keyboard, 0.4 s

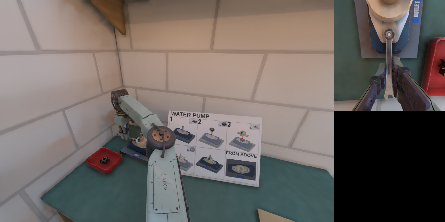R -243 468 617, -2 100 0, -42 -1 -91, 10. Base. Camera 544, 0 44 90, 100 0 0

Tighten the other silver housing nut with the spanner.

> d7 w11 e12 x9
